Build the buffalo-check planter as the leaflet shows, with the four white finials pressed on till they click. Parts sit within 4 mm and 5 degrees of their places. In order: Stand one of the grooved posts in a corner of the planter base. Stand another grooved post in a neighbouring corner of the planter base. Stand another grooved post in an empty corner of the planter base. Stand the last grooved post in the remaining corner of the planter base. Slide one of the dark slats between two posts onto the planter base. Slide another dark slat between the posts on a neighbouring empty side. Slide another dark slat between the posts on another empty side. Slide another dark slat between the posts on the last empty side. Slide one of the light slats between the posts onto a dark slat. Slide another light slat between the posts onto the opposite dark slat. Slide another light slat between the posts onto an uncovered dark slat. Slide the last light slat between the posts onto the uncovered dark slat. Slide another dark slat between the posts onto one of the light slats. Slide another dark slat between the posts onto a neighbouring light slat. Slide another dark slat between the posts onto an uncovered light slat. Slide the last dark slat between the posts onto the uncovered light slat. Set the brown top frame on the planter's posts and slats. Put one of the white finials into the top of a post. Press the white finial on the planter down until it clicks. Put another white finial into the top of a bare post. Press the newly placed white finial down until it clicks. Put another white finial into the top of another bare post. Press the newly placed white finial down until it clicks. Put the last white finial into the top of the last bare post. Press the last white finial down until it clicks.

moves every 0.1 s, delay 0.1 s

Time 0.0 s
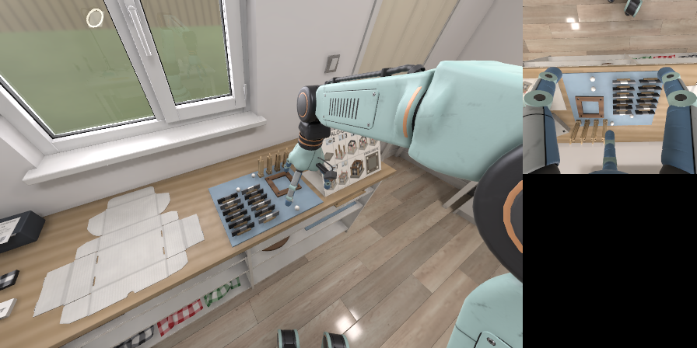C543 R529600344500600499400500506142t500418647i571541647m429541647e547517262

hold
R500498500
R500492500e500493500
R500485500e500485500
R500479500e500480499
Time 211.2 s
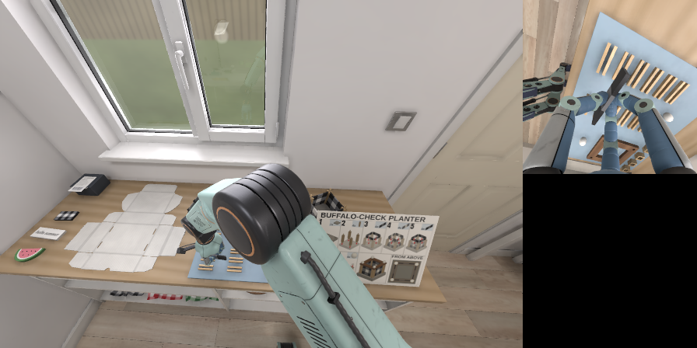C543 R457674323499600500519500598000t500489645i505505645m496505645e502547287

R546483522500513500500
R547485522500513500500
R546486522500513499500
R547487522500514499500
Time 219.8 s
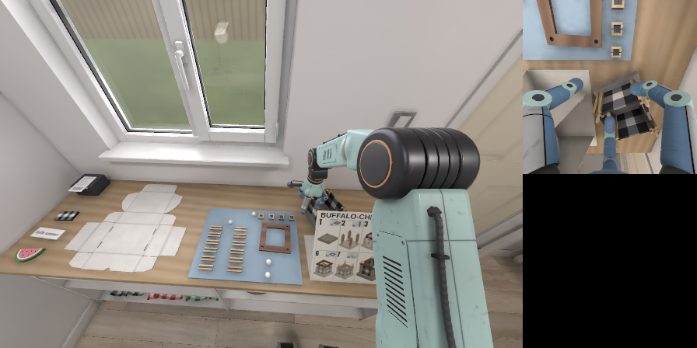C543 R548657367501600500548499588067t500451647i532518639m468519639e550540299

R484506495500482500500t500512490i497498495m503498495
R484507494499482500500t500511488
R484506494499482500500t500512495i490495495m510494495
R484506495500482500500t500499502i500500499m501500500
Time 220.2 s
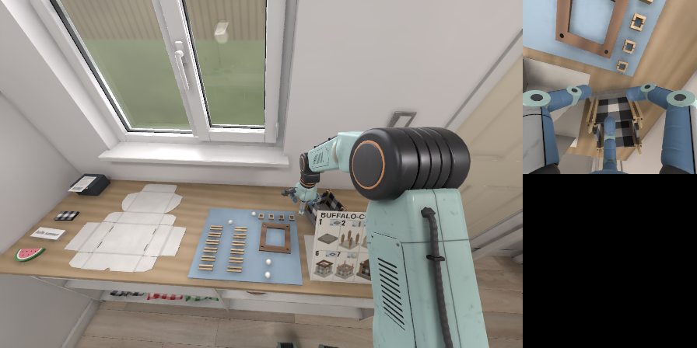C543 R541659365501600500523500597051t500466636i529516634m471516634e547540299

R484507495500481500500t500499499
R484508494500481500500t500498498
R485508495500482500500i502501501m498501500
R485507495500482501500t500501498
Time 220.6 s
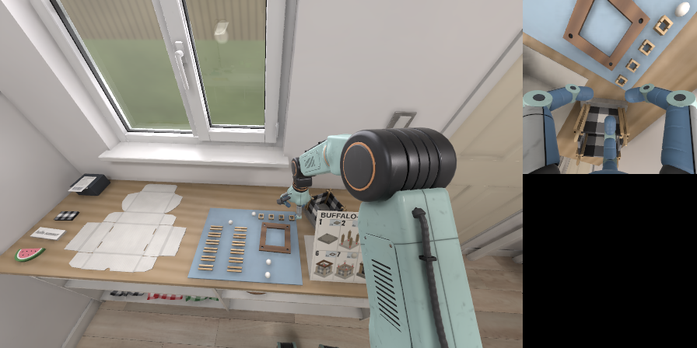C543 R534662363501600500495500600049t500467635i528516633m472516634e543541299

R485507494500482501500
R485508494500482500500
R485508495500482500500
R485509495499482500500
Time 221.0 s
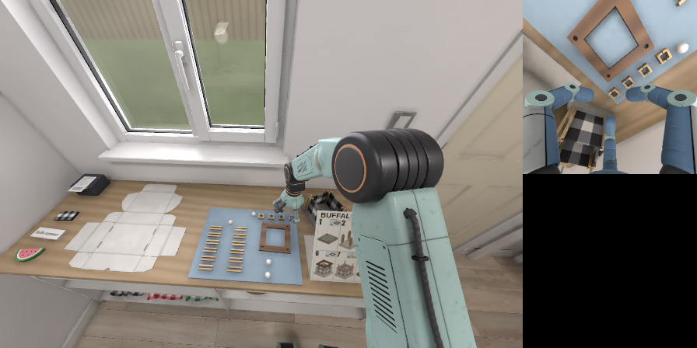C543 R528665360501600501468500595049t500467634i529516634m472516634e540542299

R485509495499482500500
R485509495500482500500
R485508495500481500500
R485509494500481500500
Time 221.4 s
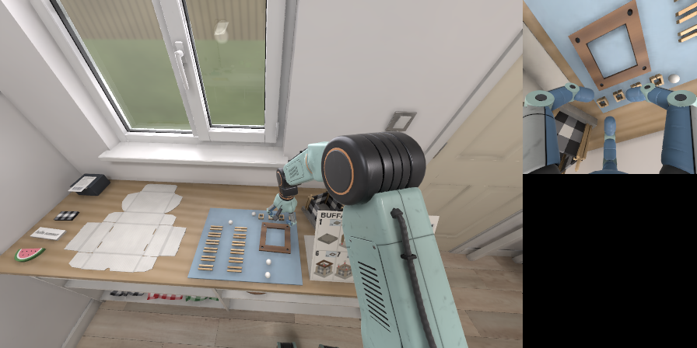C543 R521669358500600500443500582049t500467634i529516634m472516634e537543300

R486509494500482500500
R486509495500482500500
R485509495500482500500
R485510495500482500500
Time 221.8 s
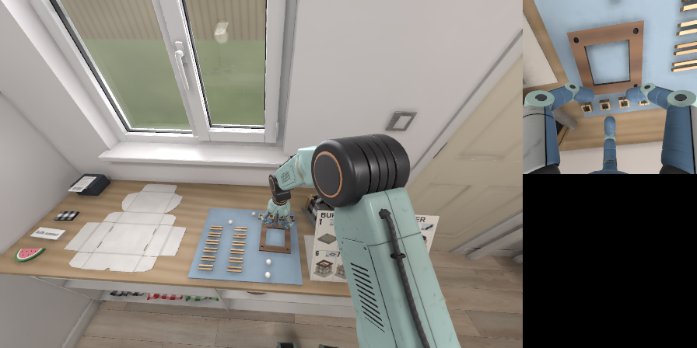C543 R515673356501600500423500563049t500467634i529516634m472516634e533545301

R486510495500482500500
R486510495500482500500
R486510495500482501500
R486510495500481501500
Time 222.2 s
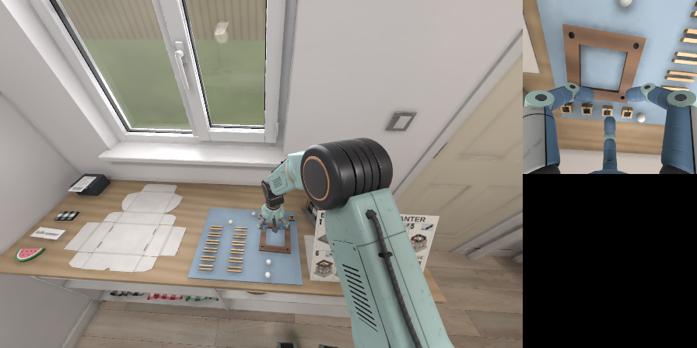C543 R509677353500600500408500540049t500467634i529516634m472516634e529548302

R486510495500481500500
R486511495500482500500
R486512495500486500500
R487513495500492500500
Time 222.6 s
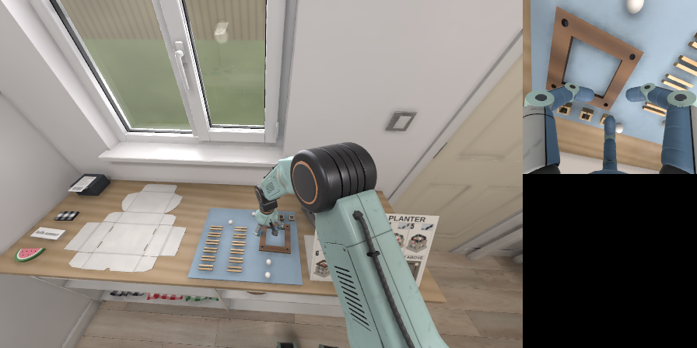C543 R503682351500600500401500514049t500467634i529516634m472516634e525551303

R490511496
R495505499
hold
hold
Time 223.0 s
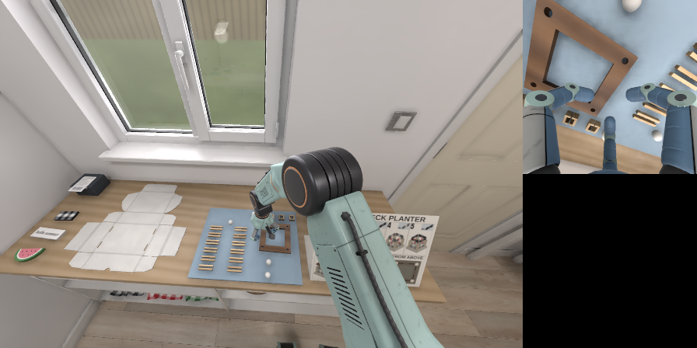C543 R499686350500600500400500510049t500467634i529516634m472516634e523553304

hold
hold
R500505500
R500511499
R500516499
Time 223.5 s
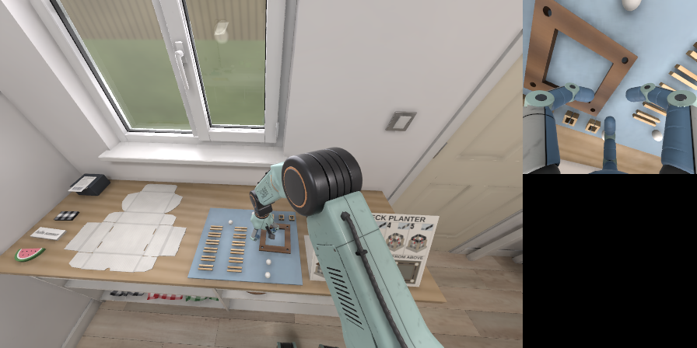C543 R499687350500600500400500510049t500467634i529516634m472516634e523555305

R499518500
R499517500
R500513499
R500507499
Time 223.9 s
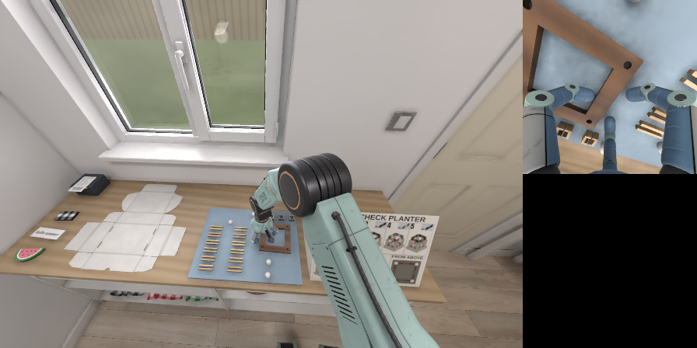C543 R499694350500600500400500510049t500467634i529516634m472516634e522560307

R500502500
hold
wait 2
Rt500511499i490494499m510494499
hold
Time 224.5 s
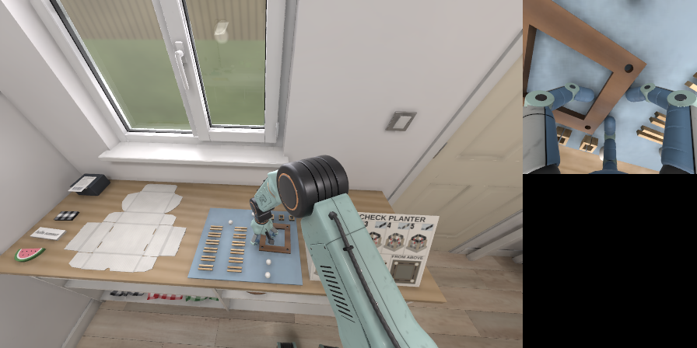C543 R499695350500600500400500510046t500470634i527515634m473515634e522560307

Ri491495499m509495499
Rt500503498i498499498m502499498
Rt500507495i495495495m505496495
Rt500511493i491492492m509492492
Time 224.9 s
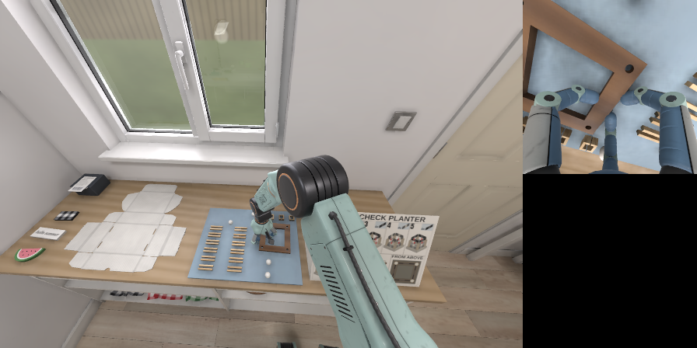C543 R499695350500600500400500510033t500475633i520513632m480513632e522560307

Rt500512493i489491492m510491492
Rt500512494i491491494m508491494
Ri496491496m504491496
Ri499491498m501491498
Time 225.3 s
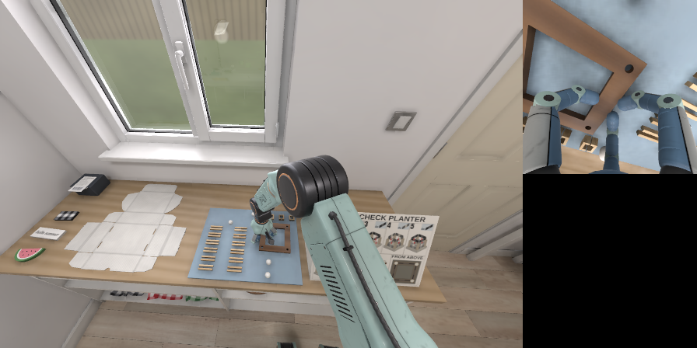C543 R499695350500600500400500510025t500475633i513513629m487513629e522560307

hold
R500499500
R500496500t500513492i501490498m500490498
R500489501
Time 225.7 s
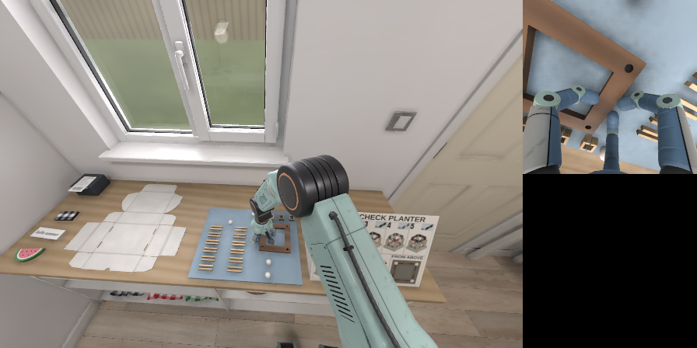C543 R499695350500600500400500510025t500475633i513512630m487512629e522559307

R500480502m499489498
R503470508500504500500
R508460517500511500500t500513491i502490498m498489498
R513459527500516500500
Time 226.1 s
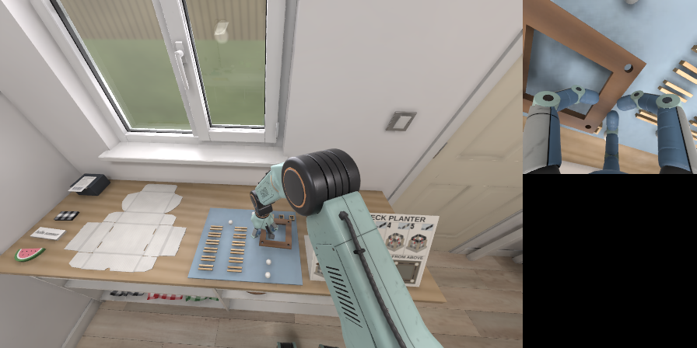C543 R501682353500600500401500517025t500475633i513512630m487512630e525552304

R518462534500518500500i503490498m497489498
R523468537500518500500i504490499
R528472539500518500500t500513493i495494495m505493495
R532476538500518500500
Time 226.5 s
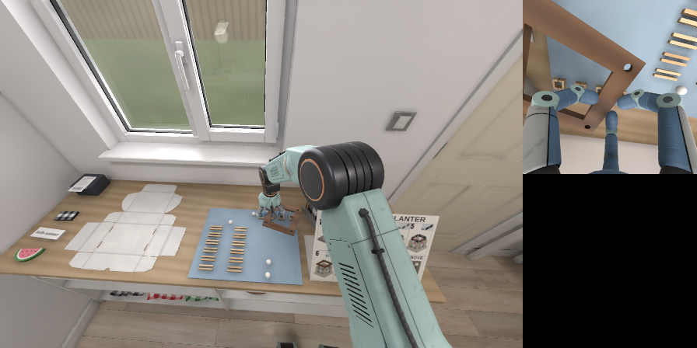C543 R510668369499600500410499543026t500474633i515512630m485512630e532550304

R537479537500519500500
R541483534501518500500
R544485532501518500500t500512494i498492497m503492496
R547488528500518500500
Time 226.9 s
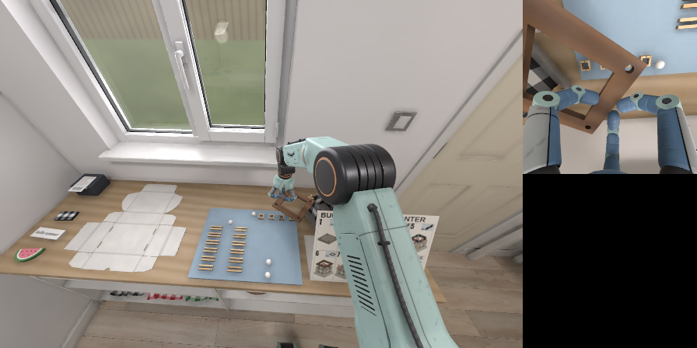C543 R527660384499600501425499566023t500475633i511513628m489512629e541554309

R549491523500518500500
R551492519501518500500
R553494515501518500500
R553497510500518500500i499492498m501492497
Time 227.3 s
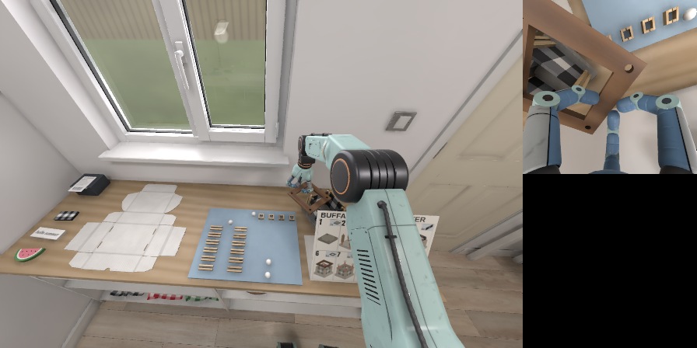C543 R549656393499600502446498584023t500475633i511513628m489512629e551559312

R554501505500518500500
R548504502501514500500
R536508499500507500500
R520508498
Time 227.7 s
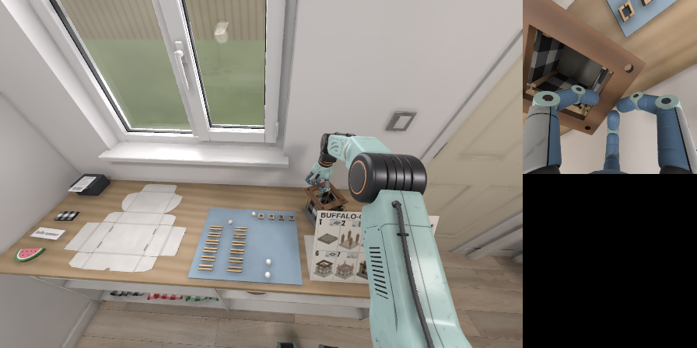C543 R569658394498600502463498593023t500475633i511513628m489512629e561562313

R508504499
Rt500512493i500491498m501491497
hold
hold
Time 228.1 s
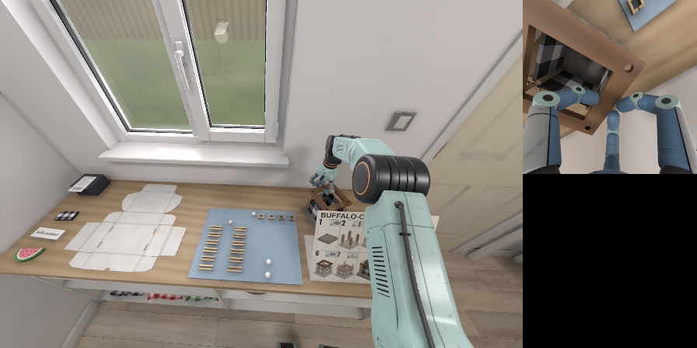C543 R571659394499600502463498593023t500475633i511512629m489512629e562563313

hold
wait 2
R501503499
R501507499499500501500
R500508499t500513493i501491498m500490498
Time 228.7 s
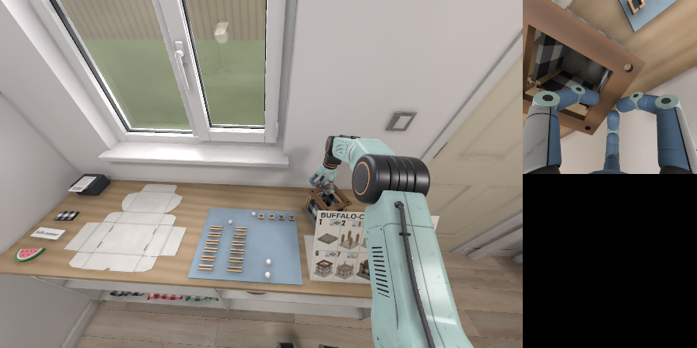C543 R571661394498600501463498593023t500475633i511512629m489512629e562564313

R500508500
R500507500t500512493i498493496m502493496
R500507500
R500508500
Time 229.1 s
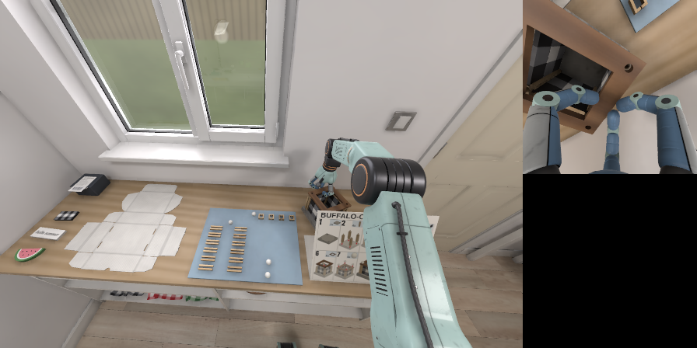C543 R571664394498600501463498593023t500475633i511512628m489512629e563565314

R500509499
R500508500
R500507500
R500506500
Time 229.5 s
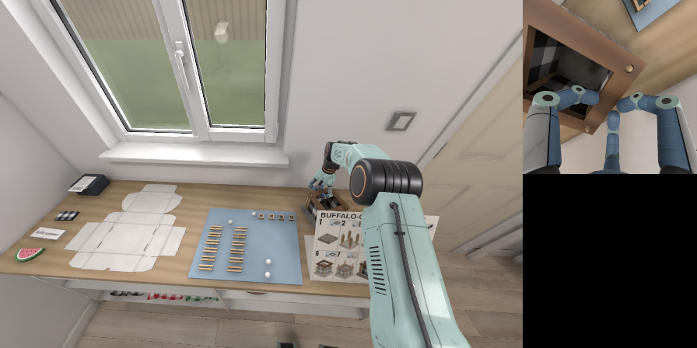C543 R571667393498600501463498593023t500475633i511513628m489513629e563567315

R500504500
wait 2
Rt500509496i498496498m502495498
Rt500503498i499498499m501498499
Rt500499500i501500500m499500500
Rt500496500i503501500m497501500
Rt500495500i505502500m495502500
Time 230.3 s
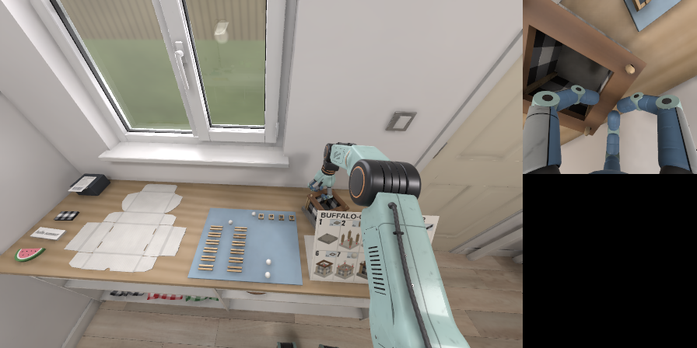C543 R571668393498600501463498593025t500474633i511513628m489513628e563568315

Rt500490502i514505504m486505504
Rt500494501i513503504m487503504
Rt500498500i511502504m489502504
Ri506500502m494500502
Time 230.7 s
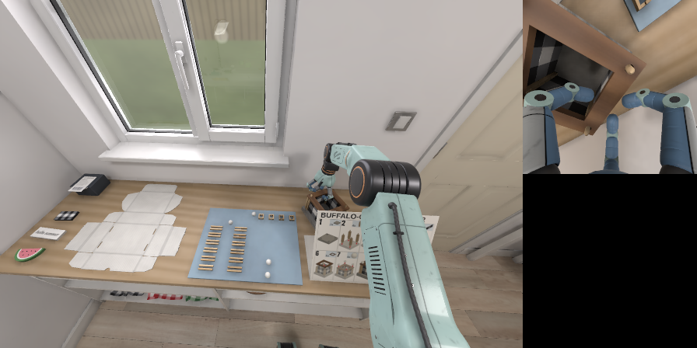C543 R571668393498600501463498593046t500466634i524517632m476517632e563568315

Rt500501500
Ri502500501m498500501
R500495500
R500491500
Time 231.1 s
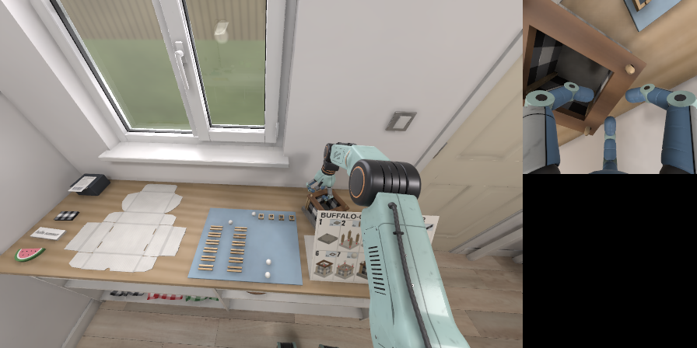C543 R571668393498600501463499593049t500467634i528516633m472516634e563567315

R500489500
R500489499
hold
R500498500
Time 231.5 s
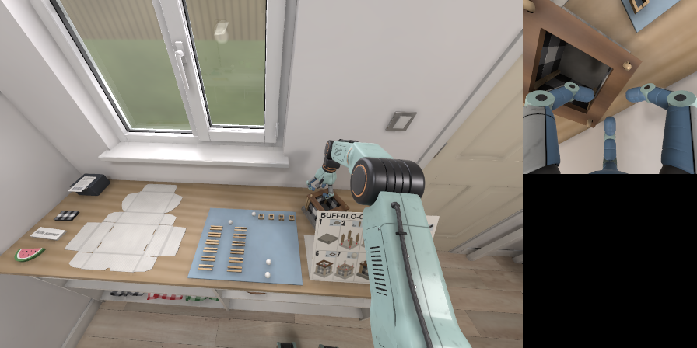C543 R571664393498600501463498593050t500467634i528517634m472517634e563565314

hold
hold
hold
Rt500494505i506503505m494503505
Rt500481511i519510512m481511512
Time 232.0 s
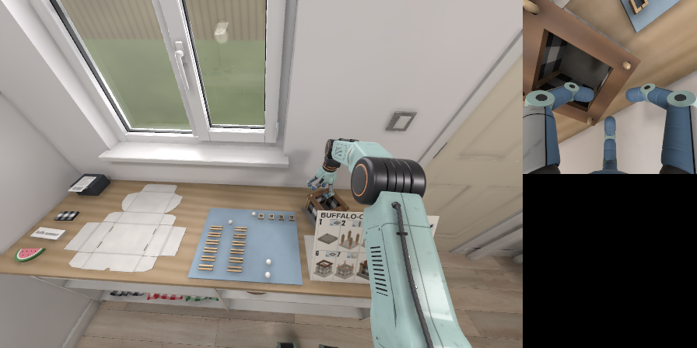C543 R571664393498600501463498593052t500466635i529517635m471517635e563565314

Rt500463513i530517513m470517513
Rt500461508i535520508m465520508
Rt500472502i526515502m474515502
Rt500485499i514508499m486508499
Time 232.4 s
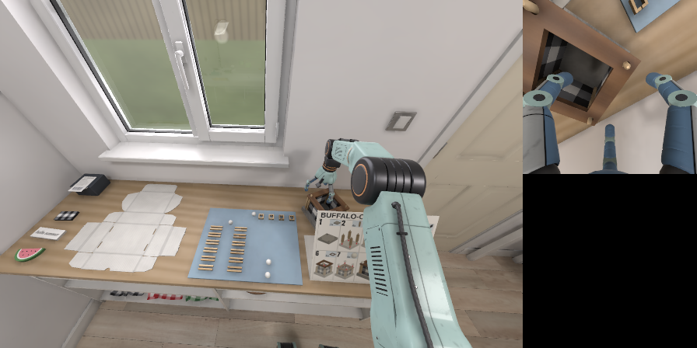C543 R571664393498600501463498593137t500424648i567538648m433539648e563565314

Rt500494499
Rm499500499
R499498500t500505500i495497500m505497500
R495491499t500513500i490494500m510494500
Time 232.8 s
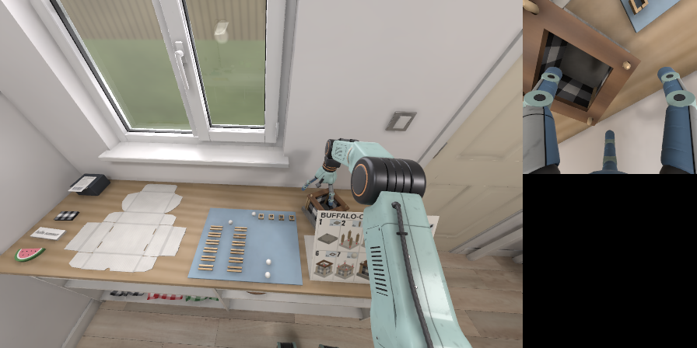C543 R571663393498600501463498593142t500419647i570540647m430540647e562565314

R488485498m510495499
R473486495500502500500t500509499i492495499m509495499
R459490493500503500500t500506499i491495499m509495499
R450497491500503499500t500505500i491495500m510494500
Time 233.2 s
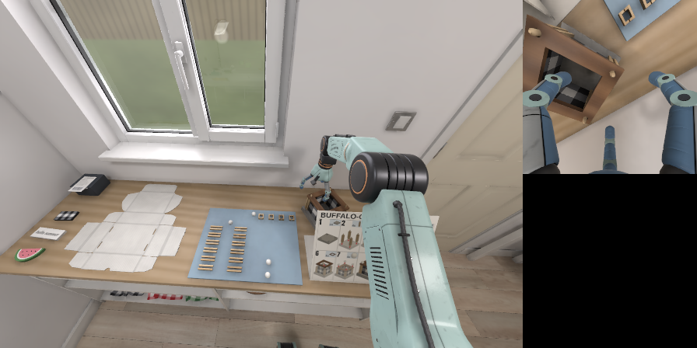C543 R560658392498600501465498594117t500433647i557533647m443533646e557559312

R448504491499503499500t500505500i490495500m511494500
R447508491499503500500t500507500i490494500m511494500
R448511491500503501500t500508500i490494500m511494500
R447513491500503500500t500508500i490494500m511494500
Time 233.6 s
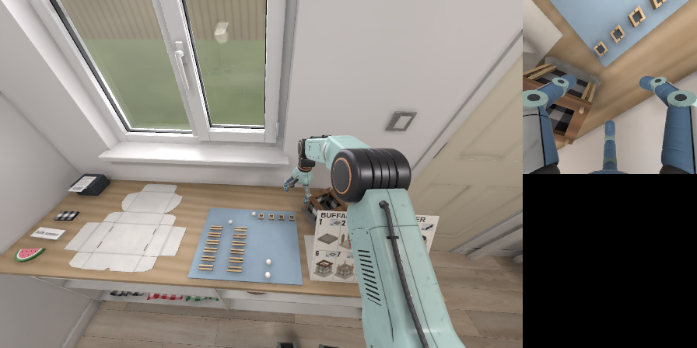C543 R537661387499600501470499595093t500441647i546526647m456526646e546557311

R449514491500503500500t500508500i490494500m510494500
R449516491500503500500t500508500i490494500m510494500
R449517491500503500500t500508500i489494500m510494500
R450519492500503500500t500511500i489494500m510494500
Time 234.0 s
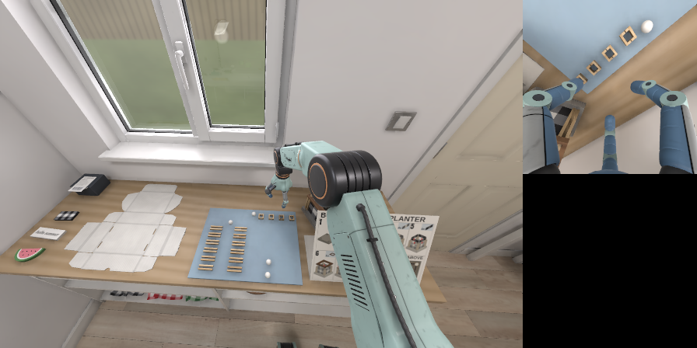C543 R515668383500600501474500597068t500451647i534519647m468519647e534560311

R450520492500503500500t500512500i489494500m510494500
R452522491500503501500t500512500i490494500m509495500
R455522492500503501500t500512500i495497500m504497500
R466521494t500513500i496498500m503498500
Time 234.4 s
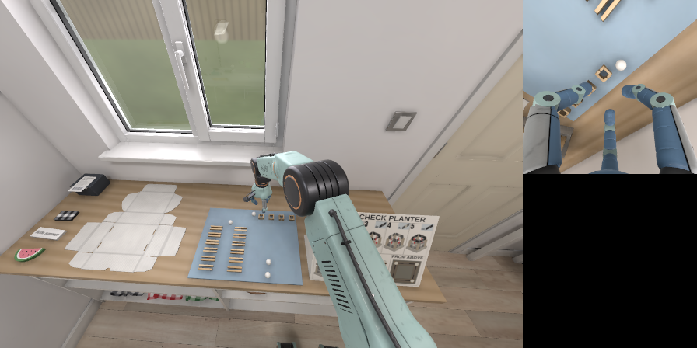C543 R495677380500600500479500598042t500465647i523513647m478513647e523568311

R478518496t500502499i496498499m503498499
R490510498500500500500t500506498i490494496m510494496
Rt500503499i497498499m503498499
R500500500t500510497i491495496m508495496
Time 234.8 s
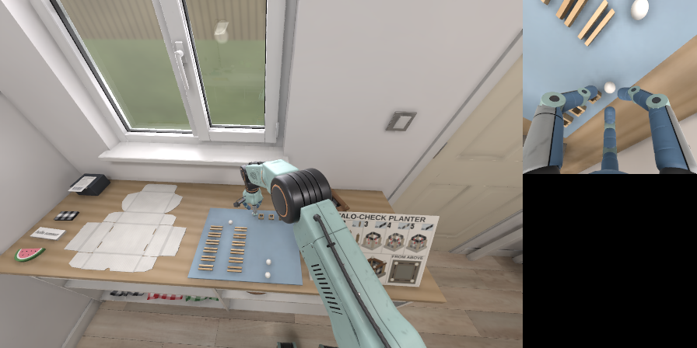C543 R489682379500600500479500598026t500473645i516509645m484509644e519572312

Rt500502501i505503502m495503502
Rt500501500i499499500m501500500
Rt500498502i507504503m494504503
hold
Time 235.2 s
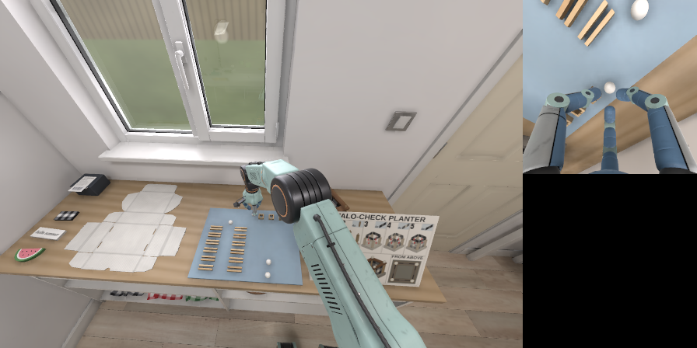C543 R489682379500600500479500598026t500476646i517509645m483510645e519572312

hold
R500506501
R500512501
R501517500
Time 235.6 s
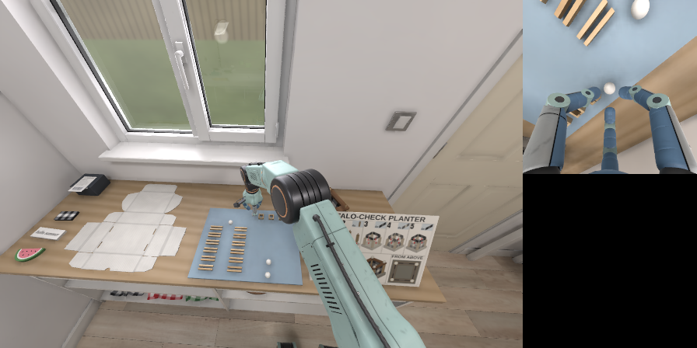C543 R489684379500600500479500598032t500476646i521512647m480512647e519574312

R501519499
R500518500
R500514500
R500508500
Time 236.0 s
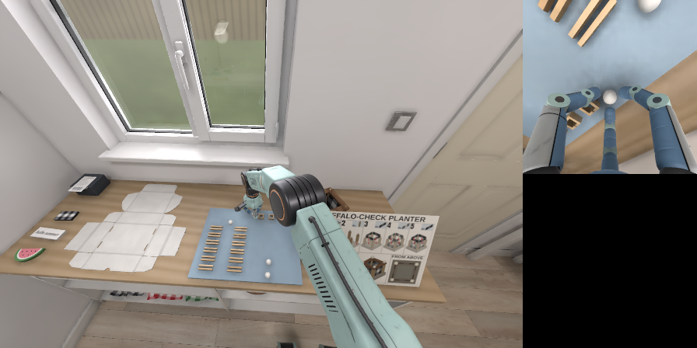C543 R489692379500600500479500598032t500476646i521512647m480512647e519579314

hold
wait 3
Rt500505500i495497500m504497500
hold
Rt500505500i495497500m504497500
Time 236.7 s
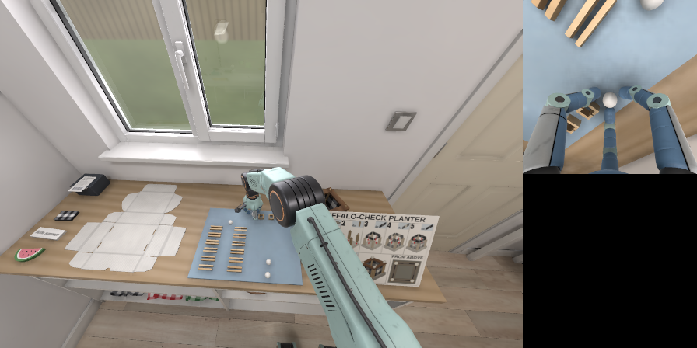C543 R489692379500600500479500598028t500478647i519511647m481511647e519580314

Rt500505500i495497500m505498500
Rt500501500i497499499m502499499
Rt500505498i492496496m507496497
Rt500509495i487492492m513492493
